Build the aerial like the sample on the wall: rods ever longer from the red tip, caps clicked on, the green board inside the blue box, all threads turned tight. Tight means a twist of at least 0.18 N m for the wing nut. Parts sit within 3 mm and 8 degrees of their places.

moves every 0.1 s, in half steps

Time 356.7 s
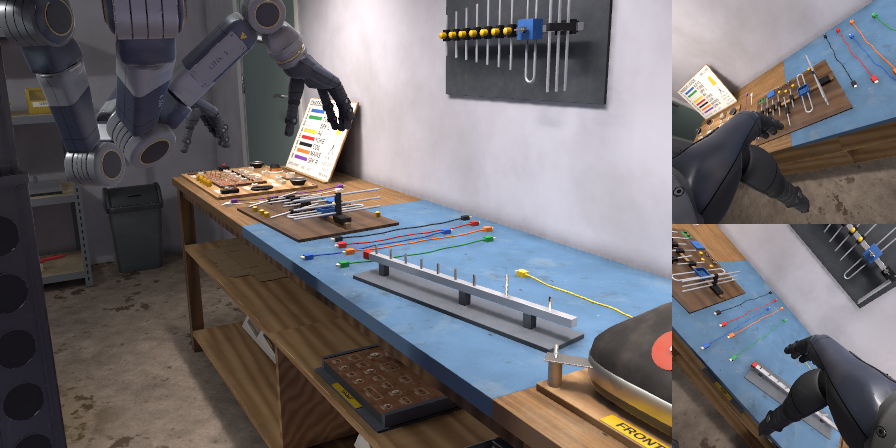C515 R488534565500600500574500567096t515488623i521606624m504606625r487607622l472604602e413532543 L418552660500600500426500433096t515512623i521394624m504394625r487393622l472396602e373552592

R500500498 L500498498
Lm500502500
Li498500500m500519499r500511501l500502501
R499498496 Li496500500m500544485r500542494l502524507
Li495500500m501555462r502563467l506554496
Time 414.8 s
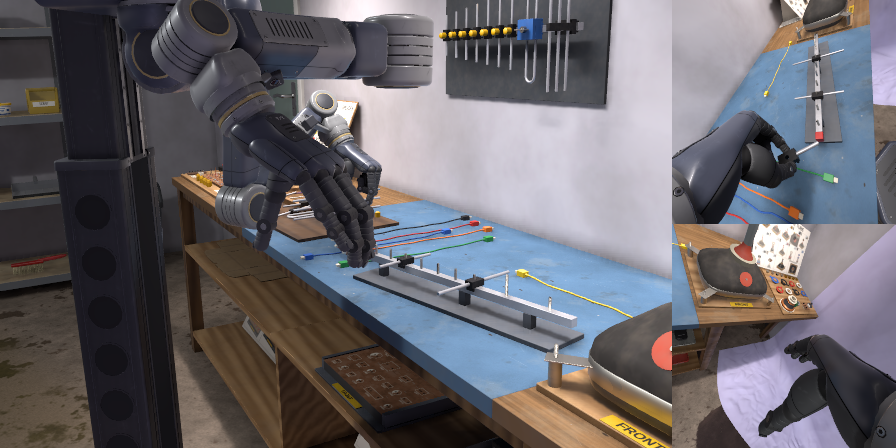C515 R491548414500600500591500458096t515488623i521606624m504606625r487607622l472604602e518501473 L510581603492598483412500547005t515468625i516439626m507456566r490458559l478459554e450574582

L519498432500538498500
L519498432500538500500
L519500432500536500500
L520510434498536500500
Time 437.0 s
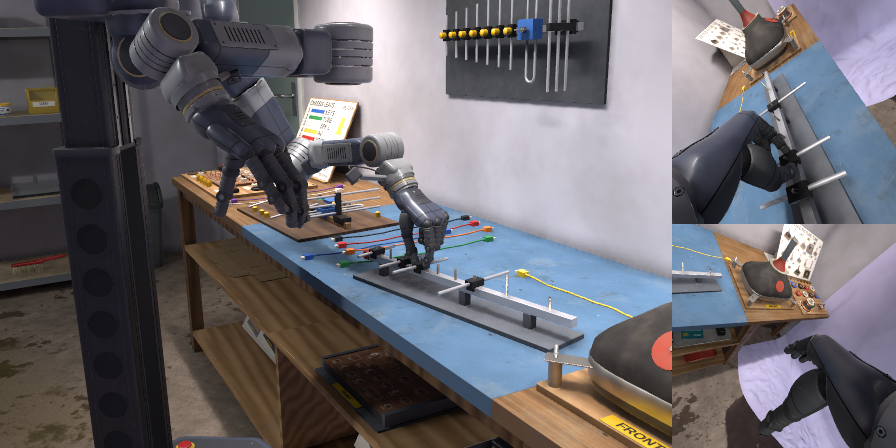C515 R473548455500600500591500458096t515488623i521606624m504606625r487607622l472604602e501501514 L537598554503600495438506578006t515469624i516441625m507455563r490457555l478458551e475562640

hold
Lt502492498i501509497
Lt501497499i501503499
Lt500501500i500499500
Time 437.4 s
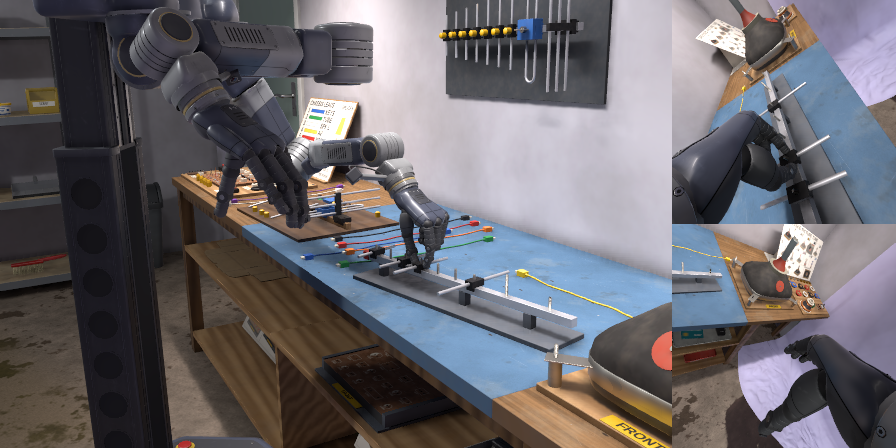C515 R473548455500600500591500458096t515488623i521606624m504606625r487607622l472604602e501501514 L537598554503600495438506578006t515470624i516441625m507455563r490457555l478458551e475562640

Lt500502500i500498500
L496502503t500504500i500497500
Lt500505500i500496500
Lt500508501i500492500m500501505r500502504l500502504
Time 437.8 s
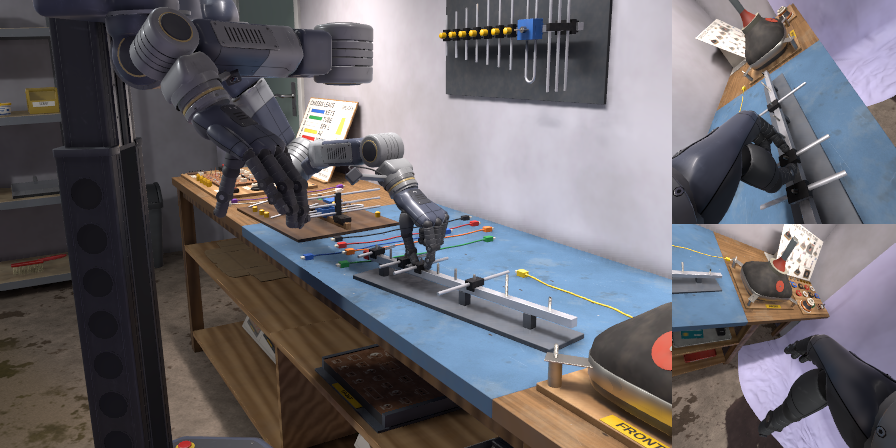C515 R473548455500600500591500458096t515488623i521606624m504606625r487607622l472604602e501501514 L537598554503600495438506578009t515471624i516437625m507455563r490457555l478458551e475562640

Lt500509501i499494500m500501504l500501503
Lt500509501m500501509r500502507l501502506
Lt500509501r500500504l501500503
L498498502m499500506r500500502l500500503
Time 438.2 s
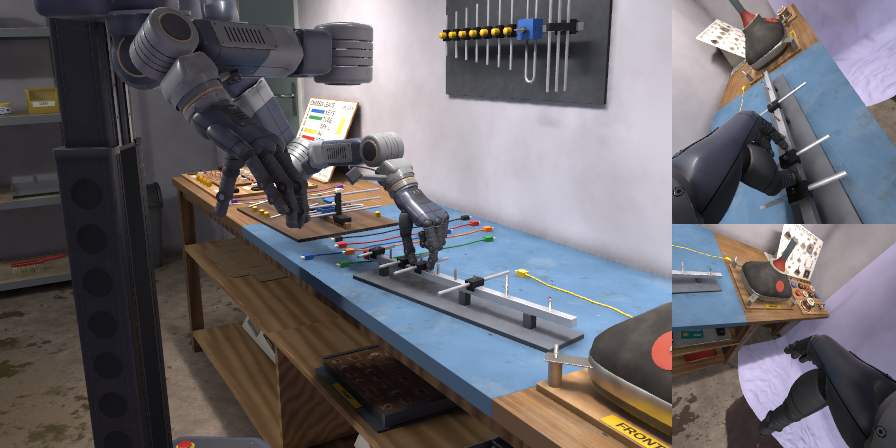C515 R473548455500600500591500458096t515488623i521606624m504606625r487607622l472604602e501501514 L537598554503600495438506578017t515477624i515431625m507457571r490459562l479460556e475562640

L496474503r500500502l500500502
L495446505500502500500
L490430526t500497500m500500501r500500502e513484520
L484430549t500494500r500500502l500500501
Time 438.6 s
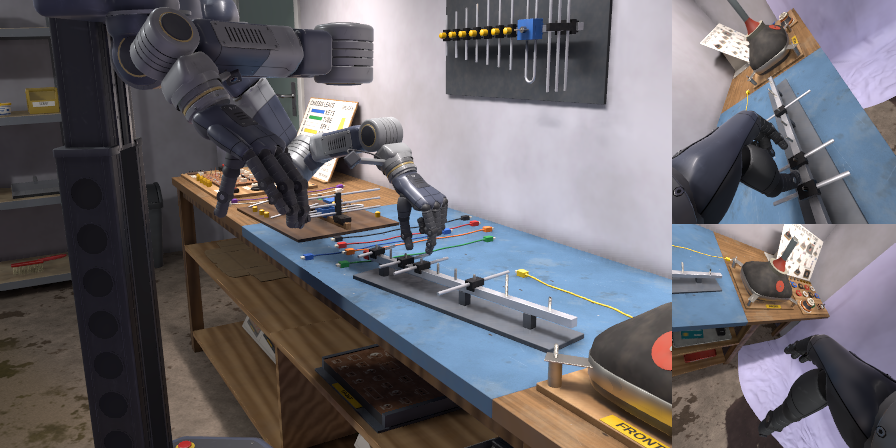C515 R473548454500600500591500458096t515488623i521606624m504606625r487607622l472604602e501501514 L536588556503600495439506579023t515482625i515431626m506457573r490459564l478460558e477560642

L474452577498502502500t500494500
L467476596499504504500r500501501
L462492605499504504500r500501501l501501501
L463498607499504504500
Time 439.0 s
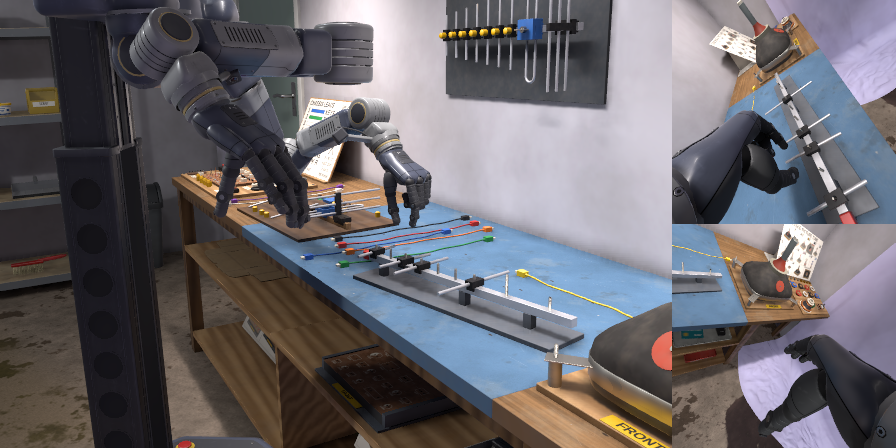C515 R473548455500600500591500458096t515488623i521606624m504606625r487607622l472604602e501501513 L530581575501600493440506580017t515476625i515431626m506457574r490460566l478460559e465564650

L463500607499504504500e420522521
L461502608499504504500e425518512
L463502607501504504500
L463500607501504504500
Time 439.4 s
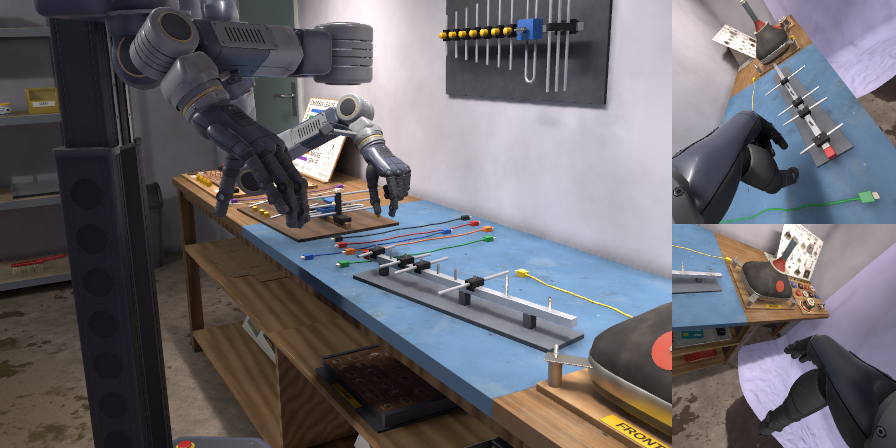C515 R473548455500600500591500458096t515488623i521606624m504606625r487607622l472604602e501501514 L522582598499600492442506581017t515476625i515431626m506457574r490460566l479461560e447569651

L463500607499504504500
L463500607499504504500
L461500608501504504500
L461500610501504504500e477494518
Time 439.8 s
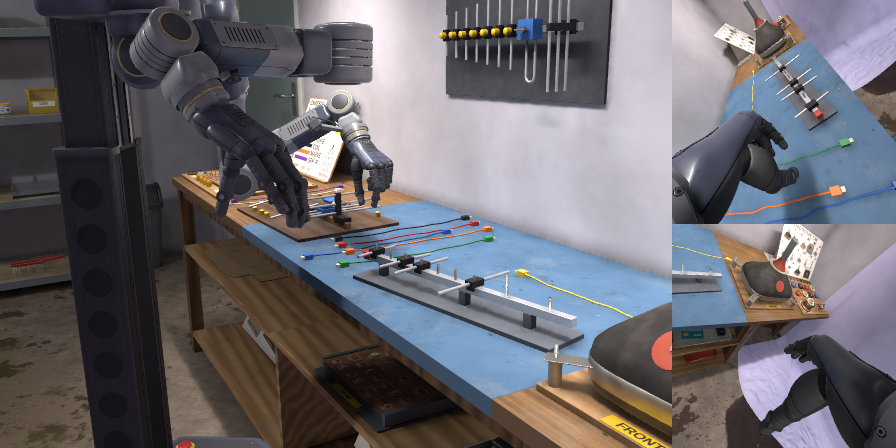C515 R473548455500600500591500458096t515488623i521606624m504606625r487607622l472604602e501501514 L514581621497600491444506582017t515476625i515431626m506457574r490460566l479461560e437570649

L463502609499506504500e480490529
L463502609499504504500e485486535
L463500607499504504500
L463500607499504504500
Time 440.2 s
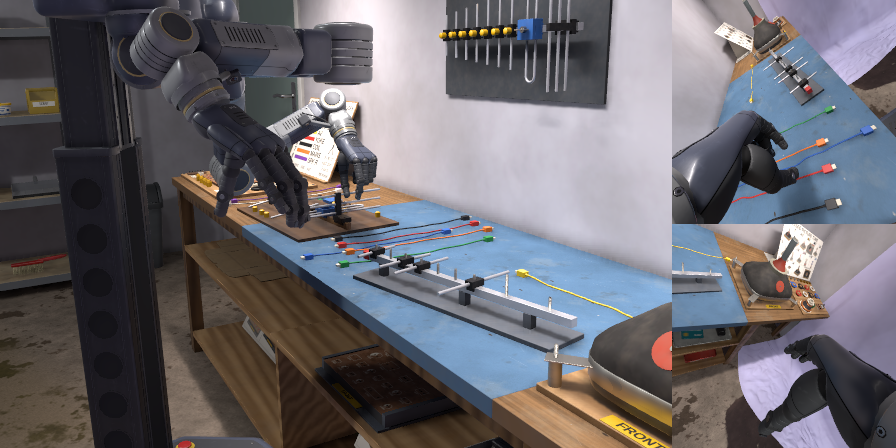C515 R473548455500600500591500458096t515488623i521606624m504606625r487607622l472604602e501501514 L506582644495599490446506584017t515476625i515431626m506457574r490460566l479461560e433568655

L463500607501504504500
L463500607501504504500
L462498605499504504500
L464498605e489466555
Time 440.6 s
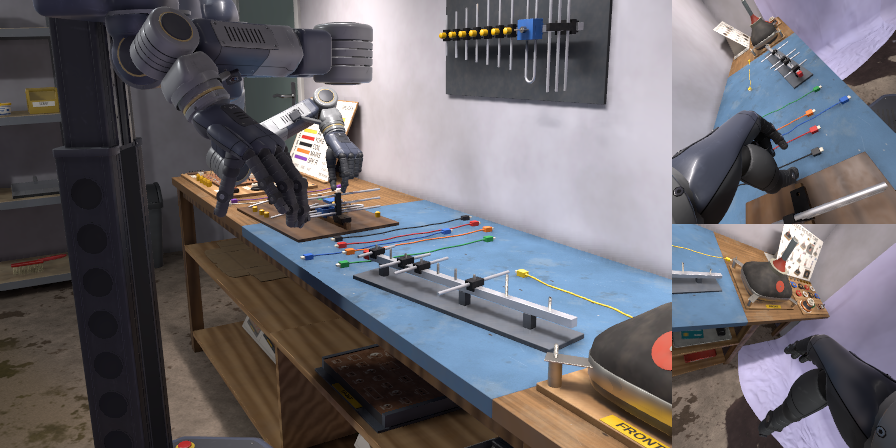C515 R473548455500600500591500458096t515488623i521606624m504606625r487607622l472604602e501501514 L498582668492599489448505586017t515476625i515431626m506457574r490460566l479461560e431563665

L464500605500502502500e489460556
L462500605501504504500
L462500605499504504500
L464502603e497448557
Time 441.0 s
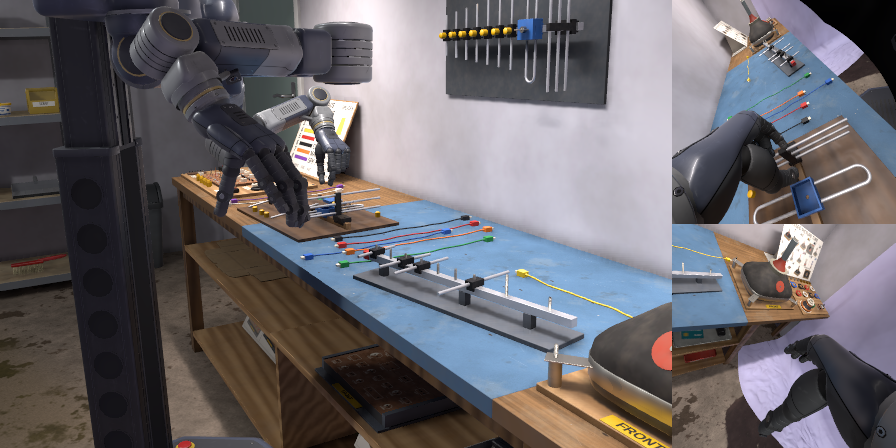C515 R473548455500600500591500458096t515488623i521606624m504606625r487607622l472604602e501501514 L490582691489599488450505587017t515476625i515431626m506457574r490460566l479461560e429554677

L465510599500504502500e498446553
L468522590e509452543
L476542567500502502500
L484560541
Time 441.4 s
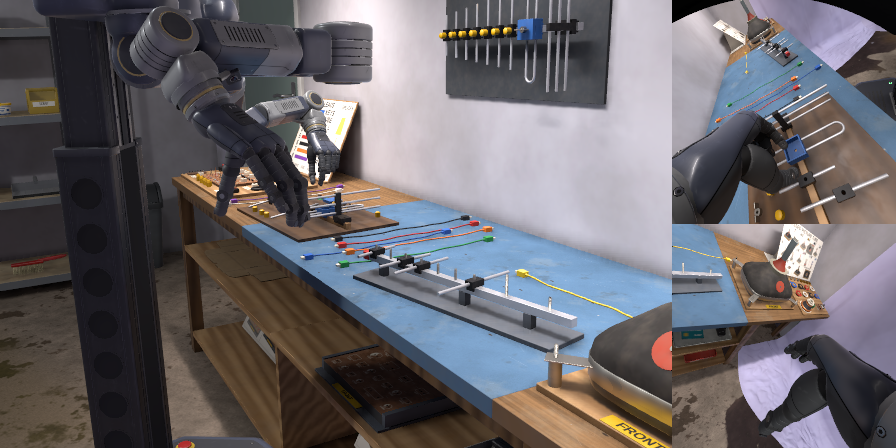C515 R473548455500600500591500458096t515488623i521606624m504606625r487607622l472604602e501501514 L483587710488598487452505587017t515476625i515431626m506457574r490460566l479461560e431544686

L491566520502502502500
L495556507
L496532501
L500510498
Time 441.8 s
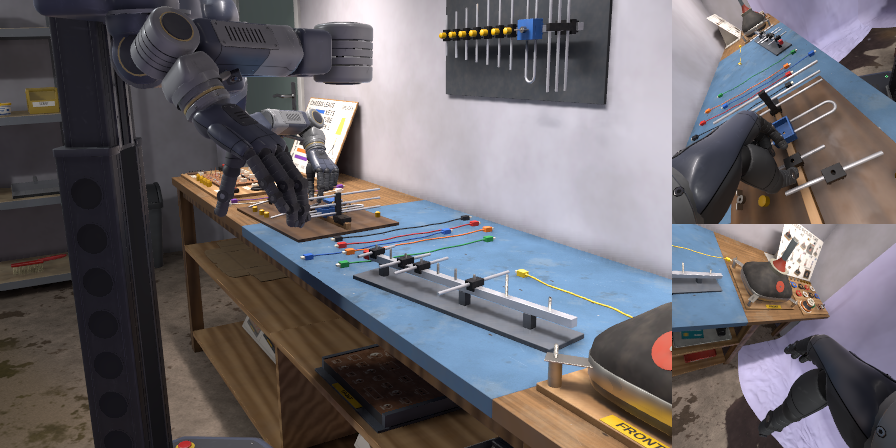C515 R473548455500600500591500458096t515488623i521606624m504606625r487607622l472604602e501501514 L482599713487598488453505588017t515476625i515431626m506457574r490460566l479461560e434544686

hold
hold
L498498498
hold
L497498496
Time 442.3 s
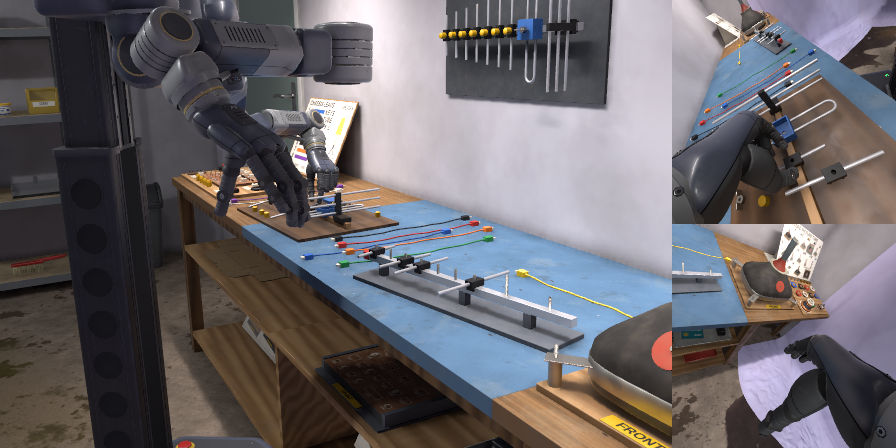C515 R473548455500600500591500458096t515488623i521606624m504606625r487607622l472604602e501501514 L482599713487598488453504588017t515476625i515431626m506457574r490460566l479461560e434545686

hold
hold
hold
L498508498
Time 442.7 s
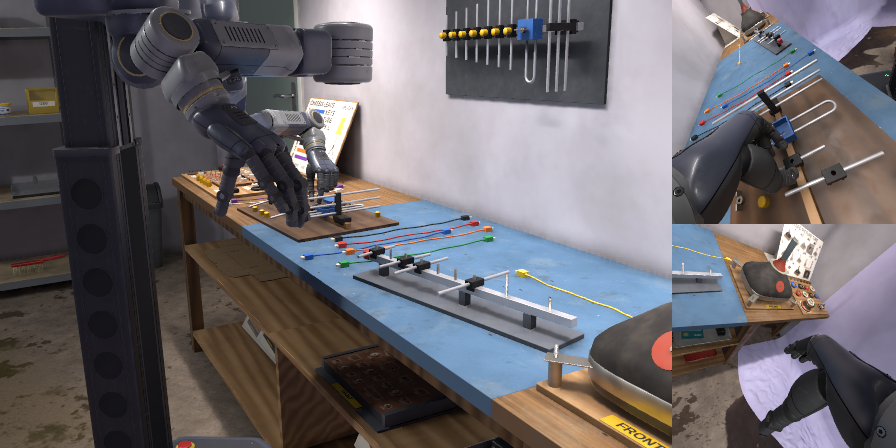C515 R473548455500600500591500458096t515488623i521606624m504606625r487607622l472604602e501501514 L482599713487598488453504588017t515476625i515431626m506457574r490460566l479461560e433545686

L498518500
L498522500
L498520500500498500500
L498512498
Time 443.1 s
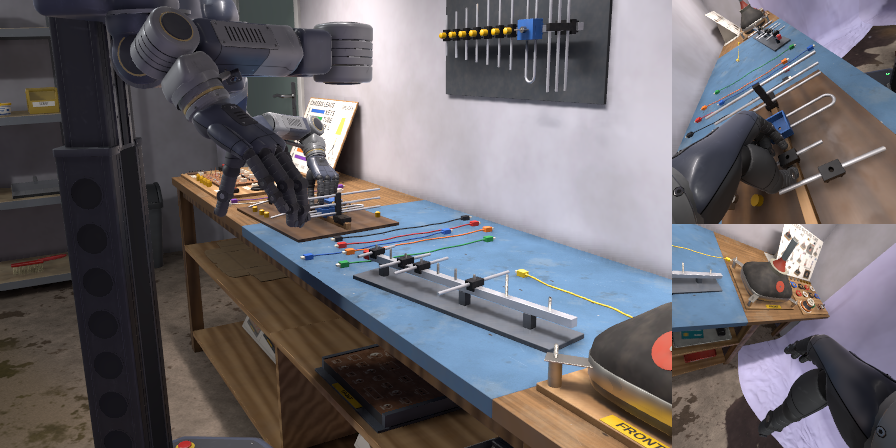C515 R473548455500600500591500458096t515488623i521606624m504606625r487607622l472604602e501501514 L482604713487598488452504588017t515476625i515431626m506457574r490460566l479461560e435545685

hold
hold
Lt500494500i500505500
hold
Lt500493500i500506500
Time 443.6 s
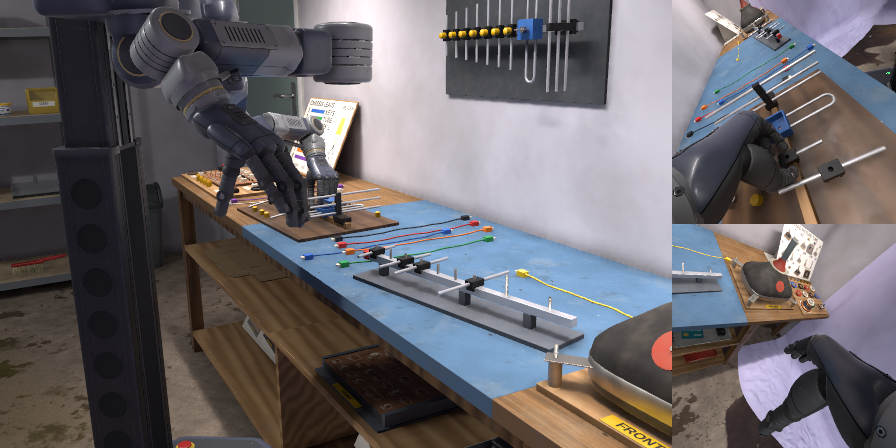C515 R473548455500600500591500458096t515488623i521606624m504606625r487607622l472604602e501501514 L482604713487598488452504588012t515473625i515434626m506457574r490460566l479461560e435545685

Lt500493500i501506500
Lt500493499i501506500
Lt500493499i501506500
Lt500496499i500503499
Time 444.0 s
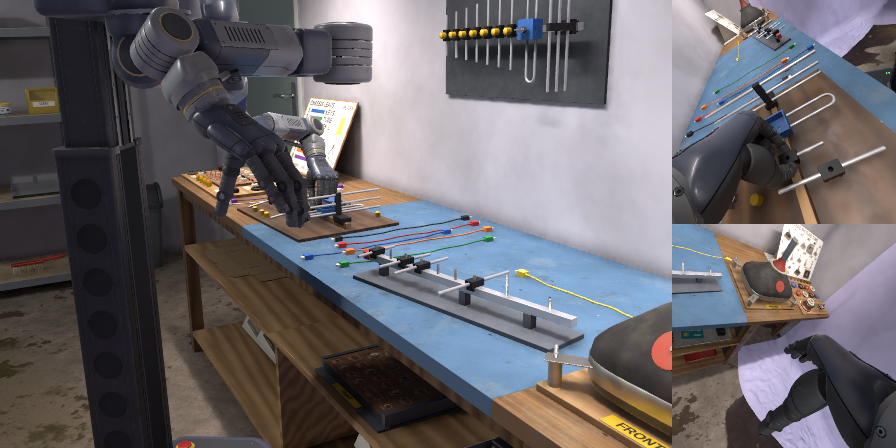C515 R473548455500600500591500458096t515488623i521606624m504606625r487607622l472604602e501501514 L482604713487598488452504588006t516469625i516439626m506457574r490460566l479461560e435545685

Lt500492497i501507497m500500499r500500498l500500499
Lt500487496i501511496m500500497r500500497l500500497
Lt501486496i502512496l501500497
L498492498m500500497r500500497
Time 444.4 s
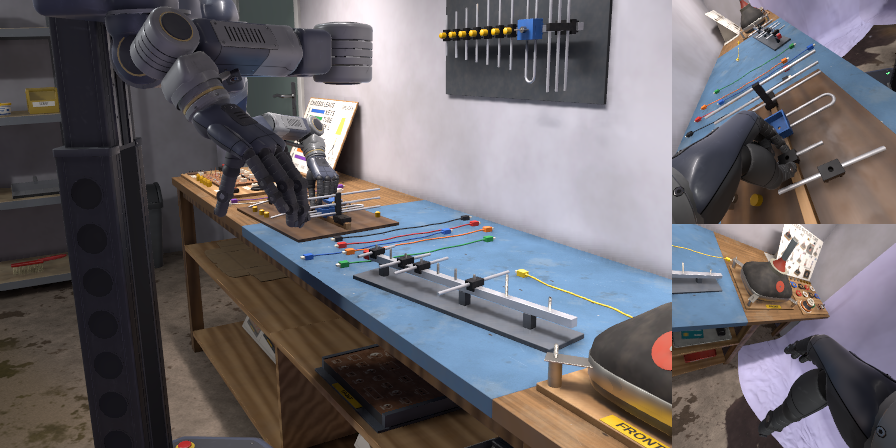C515 R473548455500600500591500458096t515488623i521606624m504606625r487607622l472604602e501501514 L482604713487598488452504588005t515468625i516440625m506456572r490460564l479461557e435545685

L498478498m500500497r500500497l501499497
L498466500t501489497i501510497m500500497
L498462500t500493498i500506498m500500497r500500497l500500498
L498472498t500494498i500505498m500500497r500499498l500499498
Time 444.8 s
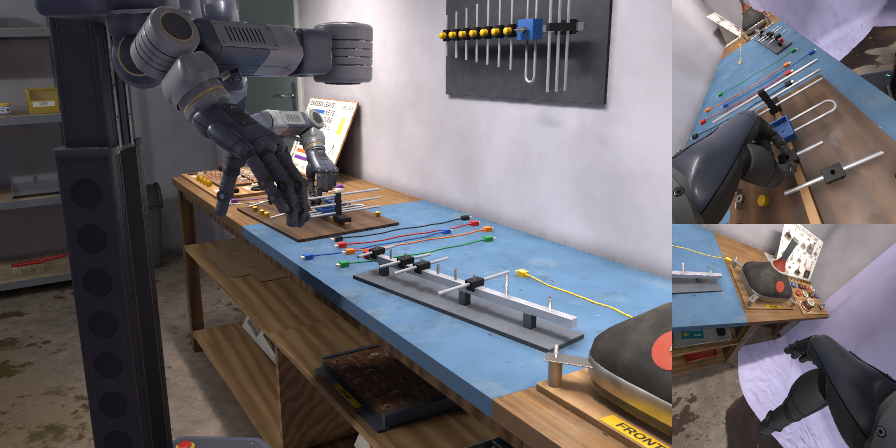C515 R473548455500600500591500458096t515488623i521606624m504606625r487607622l472604602e501501514 L482598713487598488452504588005t515468625i516440626m506456568r490460561l479460554e433545685

L500486498
L500496498r499498499
hold
hold
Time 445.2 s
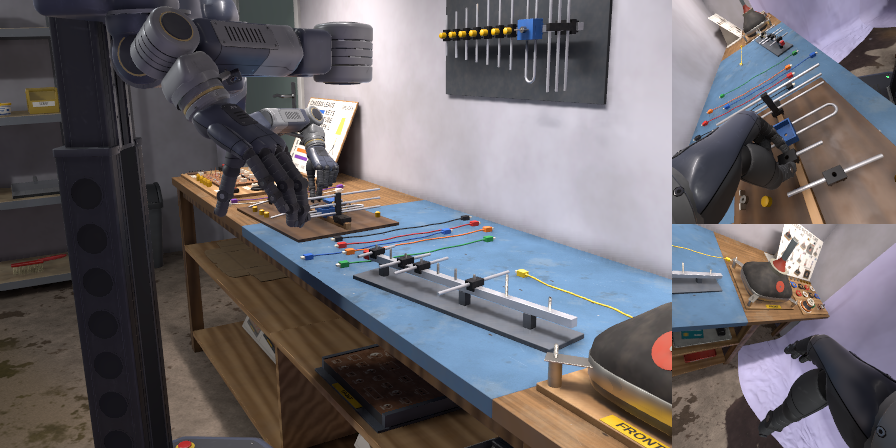C515 R473548455500600500591500458096t515488623i521606624m504606625r487607622l472604602e501501514 L482596713487598488452504588005t515468624i515439625m506456566r490459559l479459553e433545686

L497472496
L500444490e485492506
L505432471
L512434447500498500500i501507499l500500501e480510489
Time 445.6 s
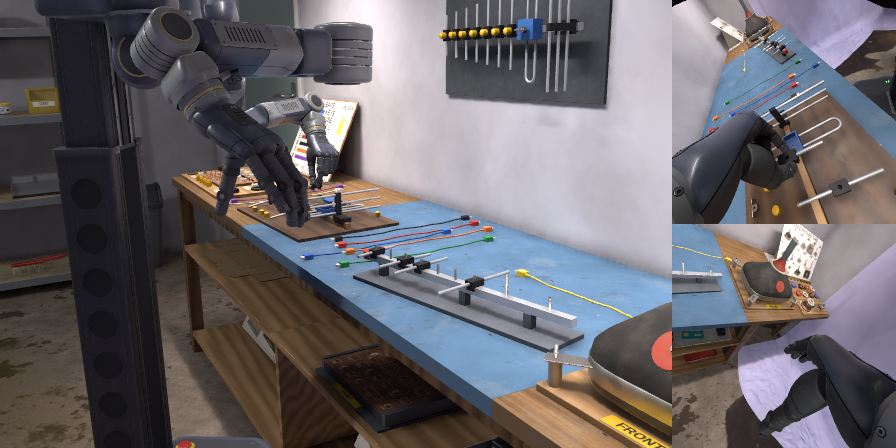C515 R473548455500600500591500458096t515488623i521606624m504606625r487607622l472604602e501501514 L483585709487598488452504588005t515468624i515439625m506456566r490458559l479459553e430544686

L520454422e482526477
L525476405498498500500t501492499i501508498e488538465
L528492398498496500500t501491498i501509497m500499499r500499499l500500499e495546458
L528498396t501490497i502510496m500499498r500499498e499544454
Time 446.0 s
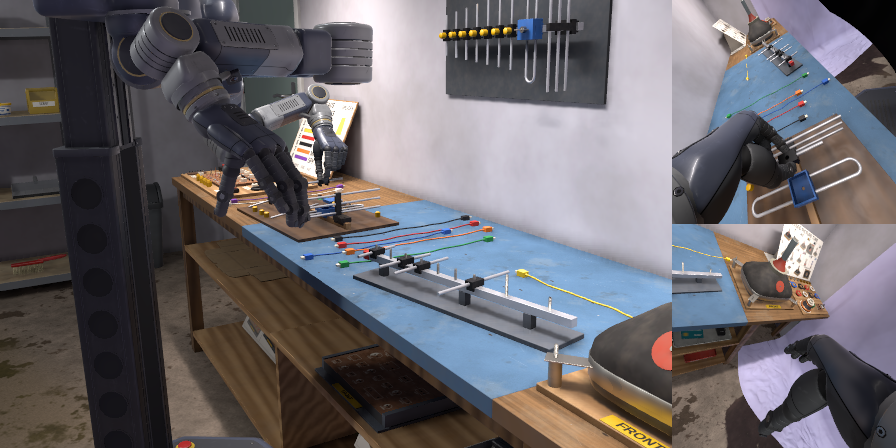C515 R473548455500600500591500458096t515488623i521606624m504606625r487607622l472604602e501501514 L489581689487598488450504586005t515468625i515440626m506456566r490458558l478459553e427552679

L528500396498496500500t501489496i502511496m500499498l500499498e503540453
L528498396498496500500t501488496i502512496m500500498r500499498e507538454
L528498396500496500500t501489497i501510497e509536456
L528500396500496500500t501493498i501507498e509532458
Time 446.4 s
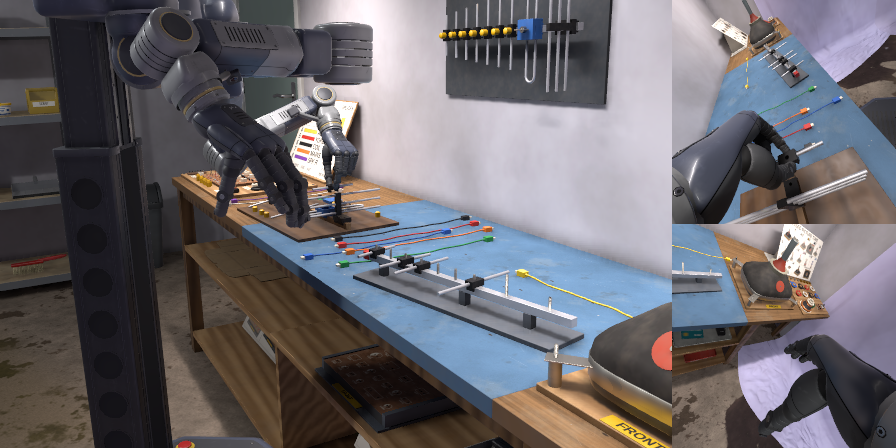C515 R473548455500600500591500458096t515488623i521606624m504606625r487607622l472604602e501501514 L496580666487598488447503585005t515468624i516440625m506455563r490457556l478458552e428560669

L528500396t501494499i501506499m500500501r500501501l501501501
L526498399498498500500m500500502r500501502
L528498398498496500500m500500503l501501502
L528500396
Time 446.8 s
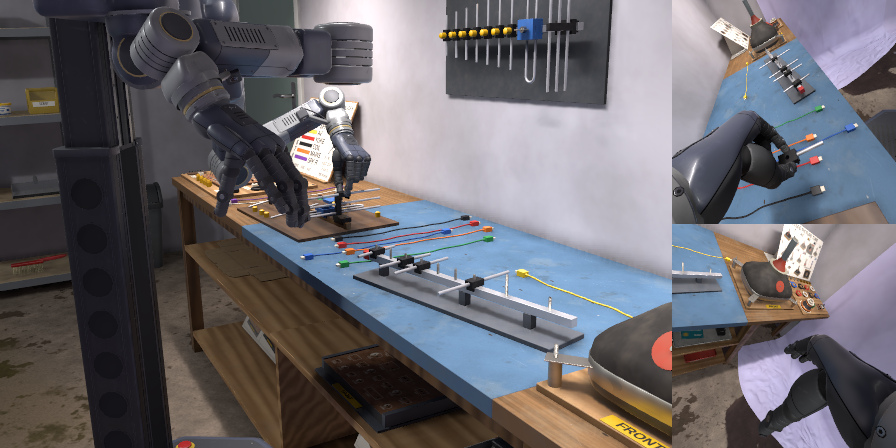C515 R473548455500600500591500458096t515488623i521606624m504606625r487607622l472604602e501501514 L503580643486598487446504584005t515468625i516439626m506456566r490458558l479459553e432566660

L526500397500496498500
L526498399500496498500e517510477
L528498398498496500500r500500501
L528498398498496500500t501493498i501508497
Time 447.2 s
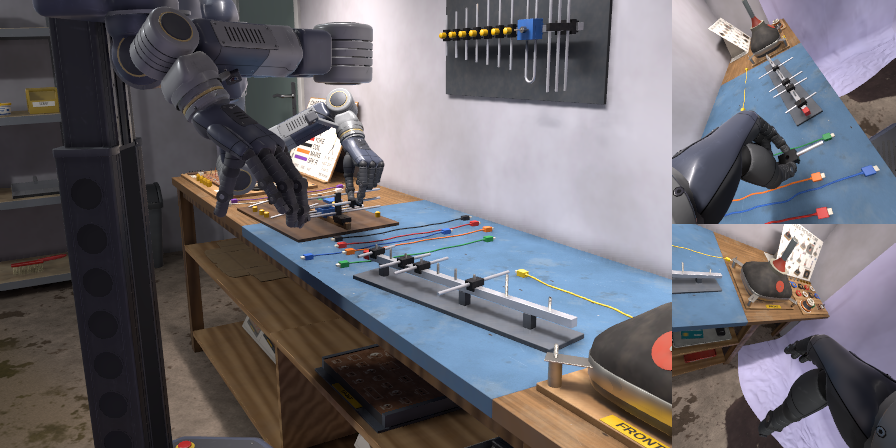C515 R473548455500600500591500458096t515488623i521606624m504606625r487607622l472604602e501501514 L509580621486598486443504582005t515468625i516439626m506456566r490458559l479459554e436568655

L528498398500496498500t501492498i501509497m500500499r500500499l500500499
L528500398500496498500t501490498i501510497m500500498
L528500398t501489497r500499498l500499498
L528500398500496500500t501488496i502511496m500500498r500499498e558488507
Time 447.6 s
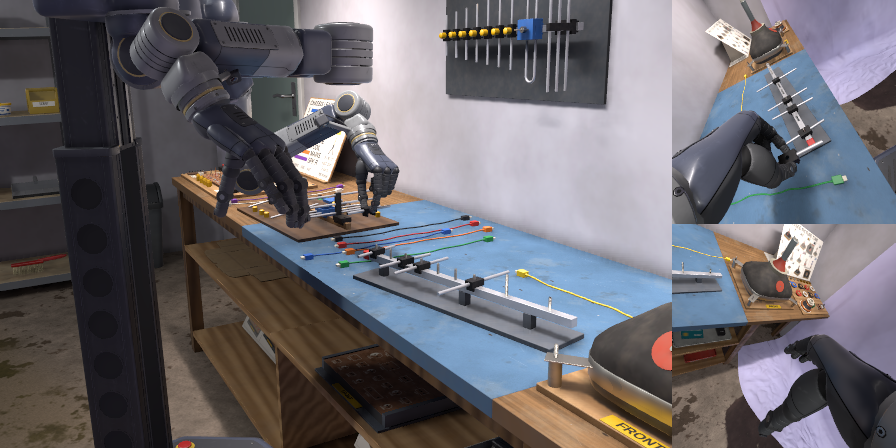C515 R473548455500600500591500458096t515488623i521606624m504606625r487607622l472604602e501501514 L515580598487598486442503581005t516468625i515440626m507455565r490457557l478459552e445568654

L528500398t501488496i502512496e566484506
L529500400498496498500e568484497
L528510406498496498500l500500499
L523522419500496498500
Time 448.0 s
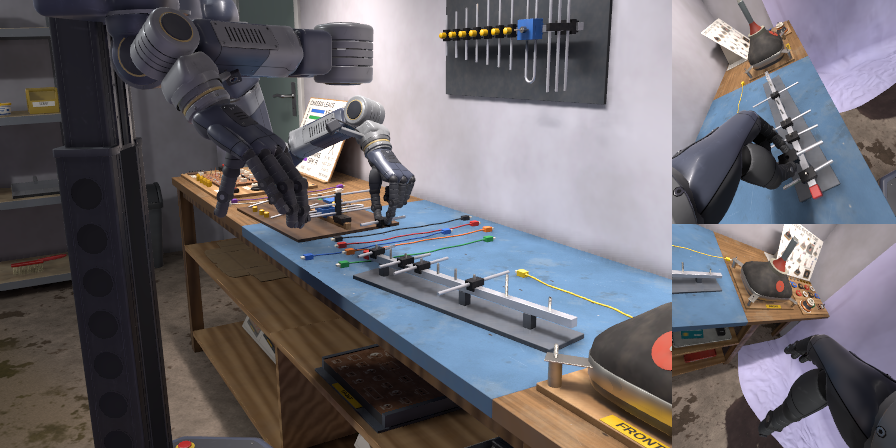C515 R473548455500600500591500458096t515488623i521606624m504606625r487607622l472604602e501501514 L521582577486598486440503580005t516468624i516440625m507455564r490457556l478458551e460565653

L516538449
L509546478
L501532496
Lt501490497i502510497m500499499r500500499
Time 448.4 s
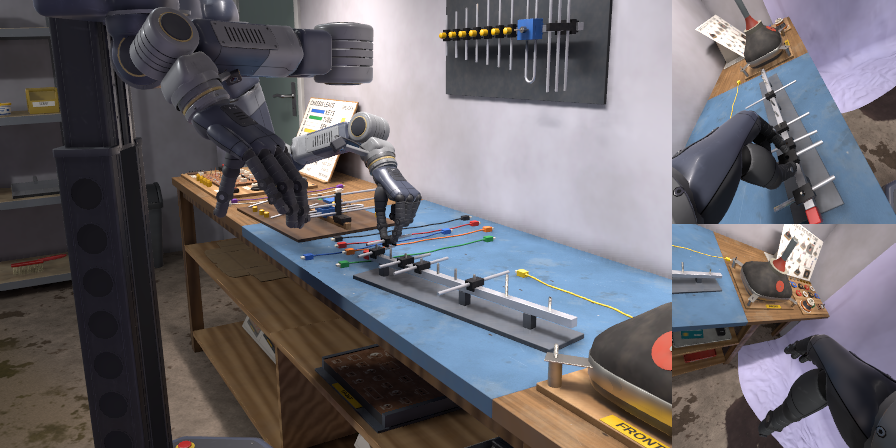C515 R473548455500600500591500458096t515488623i521606624m504606625r487607622l472604602e501501514 L523589571487598486439503579005t516468624i516440625m507455563r490457556l478458551e461565650

Lt500493498i501507498
Lt500494499i501506499m500500501r500500501l501500501
Li500506498m500501503r500501502l501501502
Lr500501503l501501503
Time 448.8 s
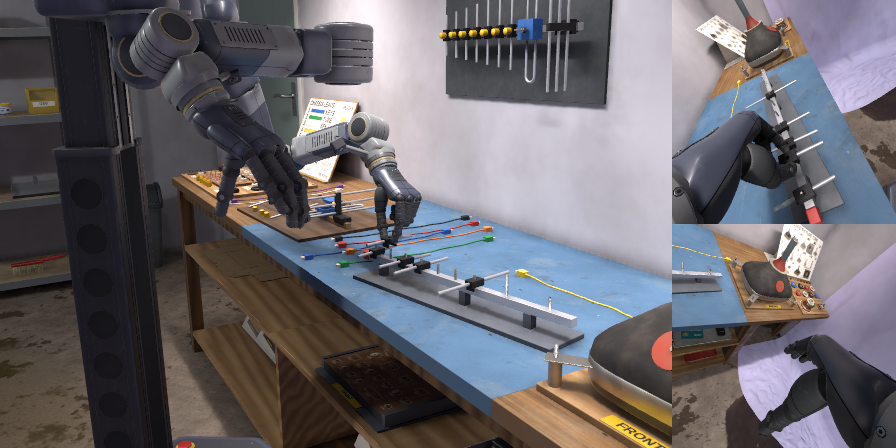C515 R473548455500600500591500458096t515488623i521606624m504606625r487607622l472604602e501501514 L523589572487598486439504579006t515468625i515440626m507456565r490458557l478459552e461566650

L500498502
L501500504
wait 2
L498498500
hold
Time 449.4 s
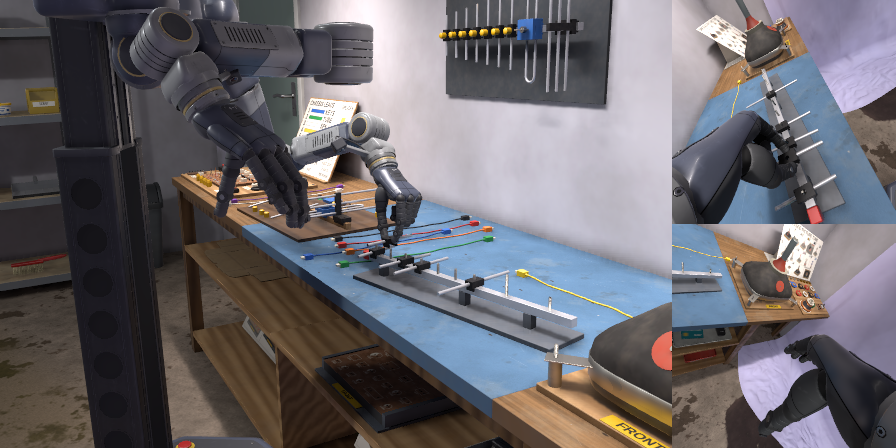C515 R473548455500600500591500458096t515488623i521606624m504606625r487607622l472604602e501501514 L523589572487598486439504579006t515468625i515439625m507456566r490458559l479459554e461565650

L498502500
L498508500502500500500
L498512500502502502500
L498512500
